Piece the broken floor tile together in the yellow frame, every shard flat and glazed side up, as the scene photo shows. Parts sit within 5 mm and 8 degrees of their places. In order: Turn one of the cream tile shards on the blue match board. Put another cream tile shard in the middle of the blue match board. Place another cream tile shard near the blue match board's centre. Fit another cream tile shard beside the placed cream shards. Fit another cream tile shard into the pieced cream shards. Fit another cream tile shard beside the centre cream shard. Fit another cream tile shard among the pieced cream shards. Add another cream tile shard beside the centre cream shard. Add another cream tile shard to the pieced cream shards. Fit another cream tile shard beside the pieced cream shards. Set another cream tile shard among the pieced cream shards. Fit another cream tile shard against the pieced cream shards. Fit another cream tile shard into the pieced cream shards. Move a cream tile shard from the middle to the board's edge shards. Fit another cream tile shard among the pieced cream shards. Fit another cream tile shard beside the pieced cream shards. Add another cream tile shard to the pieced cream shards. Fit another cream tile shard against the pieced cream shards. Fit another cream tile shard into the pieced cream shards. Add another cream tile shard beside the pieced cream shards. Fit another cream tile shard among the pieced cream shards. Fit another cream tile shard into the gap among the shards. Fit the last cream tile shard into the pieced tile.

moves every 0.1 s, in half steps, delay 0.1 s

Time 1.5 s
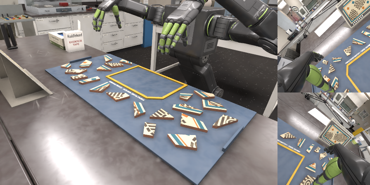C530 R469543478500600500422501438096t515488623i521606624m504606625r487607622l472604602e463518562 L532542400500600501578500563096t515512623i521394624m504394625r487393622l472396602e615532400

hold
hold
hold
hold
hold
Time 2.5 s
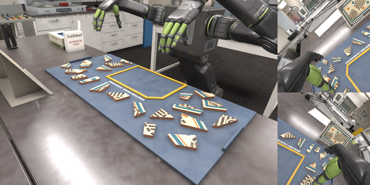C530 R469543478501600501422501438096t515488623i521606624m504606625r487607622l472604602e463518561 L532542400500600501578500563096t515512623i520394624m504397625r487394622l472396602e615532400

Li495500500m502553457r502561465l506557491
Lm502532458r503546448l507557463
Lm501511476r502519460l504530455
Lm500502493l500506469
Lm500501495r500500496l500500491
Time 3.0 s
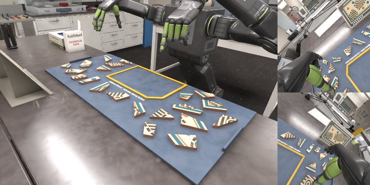C530 R469543478501600501422501438096t515488623i521606624m504606625r487607622l472604602e463518561 L532542400500600501578500563071t515512623i515396624m506456580r490460573l479462572e615532400

Lr500500496l501499496
Ri499500500m500496500 Lr500499497l501500498
Ri497500500m500476497r500484501l500495502 Lr500500498
Ri496500500m501450480r500456492l502471507 Lr500500499l500500499
Ri496500500m502447456r502439465l506443491
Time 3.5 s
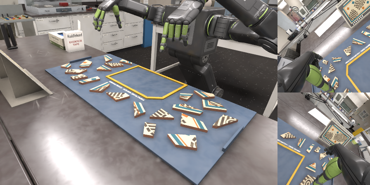C530 R469543478501600501422501438094t515488623i519606624m504588624r487595623l472600604e463518561 L532542400500600501578500563071t515512623i515396624m506457575r490460567l479462560e615532400

Ri497500500m502468458r503455448l507443463
Rm501489476l504470455
Rl500494469
Rm500499495l500500491
Rt500503501i500497501r500501496l501501496 Lt500497501i500503501
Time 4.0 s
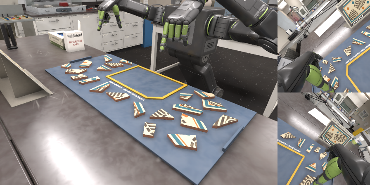C530 R469543478501600501422501438071t515488623i515604624m506543578r490539570l478538562e463518561 L532542400500600501578500563071t515512623i515396624m506457575r490460566l479461559e615532400

R492506504500504500500t500512501i500488501 L508504502500498500500t500488501i500512501
R478514506500510500500t500511501i500488501 L516514500500494500500t500489501i500512501
R456530508500522500500t500512500i500489500 L530532498500488500500t500488500i500510499
R434548512498534502500t500511500i500490500 L546550494498482500500t500494500i500499500
R412566515498544502500i500496500 L562566492498476502500t500485500i500513500m500500498r500500498l500500499
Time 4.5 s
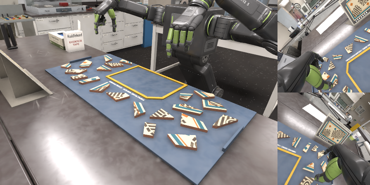C530 R462548479501600501415501448049t515502624i515589626m506543574r490540567l479539560e463520562 L537548399500600501573500568049t515498624i515411625m506457575r490460566l479461559e619534400

R398576517498550502500t500509500i500492500m500500499r500500499l500500499 L572576492500472502500t500497500i500502500m500500499r500500499l501500500
R392580517500554502500t500501500i500499500m500501500l500499500 L576580491500470500500t501485499i501516499m500500498r500500499l500500499
R390580517500556502500t500502500i500498500m501500500e496530482 L578580491500468500500t500502500i500497500m500500501r500500501l500500501
R388582515500556502500t501518498i501483498m500500498r500500498l500500499 L578582491500468500500
R390578515498554504500t500503500i500497500m500499500r499500500l500501500 L576580491498470500500t499507500
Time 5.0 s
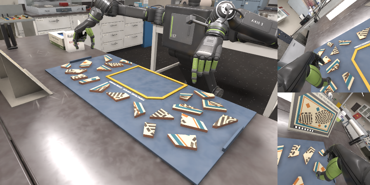C530 R433570483500600500400500495036t515511625i515582626m507544574r490540566l479539560e461530561 L558570396499600499552501586035t516487625i515418626m506457574r490460566l478461559e642540407

R400562515498550504500t499497500i499504500m500500501r500500501 L568566492498474500500
R414542515500544502500l500500501 L560550494500476500500
R438534510500532502500 L544540496500482500500
R462540506500520502500t500499500 L526534498498490498500
R482530504 L512522500
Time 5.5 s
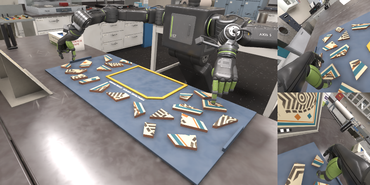C530 R410585487499600501406499534035t515512624i515581626m507544575r490540566l478539560e461537550 L573586394499600498532502595042t515492624i515414626m506457574r490460566l478461560e658538417

L504506502500498500500
R500498502
hold
hold
L500498502
hold
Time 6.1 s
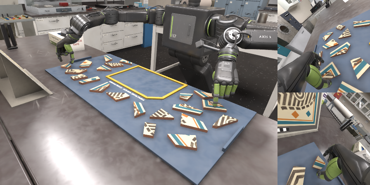C530 R408588487498600501407498536035t515512624i515581626m507544575r490540566l478539560e462539549 L574588394499600498531502595042t515492624i515414626m506457574r490460566l478461560e659538418

hold
L500496504
R502496504
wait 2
R500498502 L502484502
L502470502
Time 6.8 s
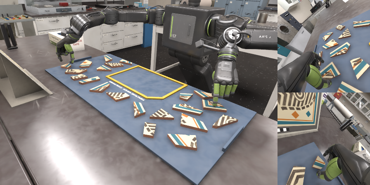C530 R408588487498600501407498536035t515512624i515581626m507544575r490540566l478539560e461539549 L574587394500600498531502595042t515492624i515414626m506457574r490460566l478461560e659538418

L502460504
L500456504
L500460502
L500466502
L500478502
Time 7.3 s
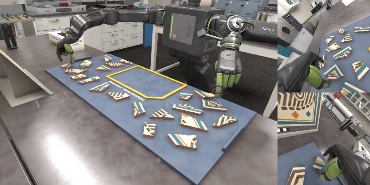C530 R408588487498600501407498536035t515512624i515581626m507544575r490540566l478539560e462539549 L574577394499600498531502595042t515492624i515414626m506457574r490460566l478461560e659537417

hold
hold
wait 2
L494500502502504500500
L484504502504508500500
L472508500506510502500
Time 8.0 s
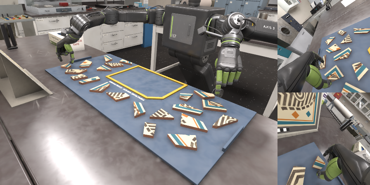C530 R408588487498600501407498536035t515512624i515581626m507544575r490540566l478539560e461539549 L574576394499600499532501595042t515492624i515414626m506457574r490460566l478461560e658538417

L462510496508514504500
L452508494508518504500
L446508494508522502500
L442506492506524502500
L440504488504524502500
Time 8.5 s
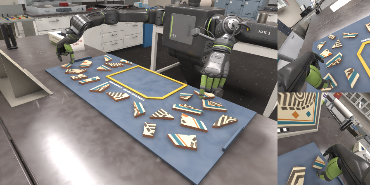C530 R408588487498600501407498536035t515512624i515581626m507544575r490540566l478539560e461539549 L562579393498600507546495589042t515492624i515414626m506457574r490460566l478461560e651540411

L442500484502524502500
L446496480498522502500
L452492476494520500500
L462488472492516500500
L472484470490512500500
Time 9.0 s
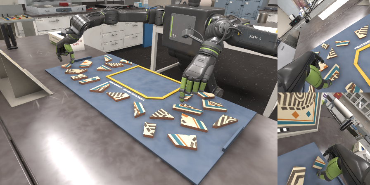C530 R408588487498600501407498536035t515512624i515581626m507544575r490540566l478539560e461539549 L545579386499600507565495575042t515492624i515414626m506457574r490460566l478461560e638544405

L478482472490510500500
L484484476492508500500
L492486482494504500500
L496490490496502500500
Re498500496 Le512386508
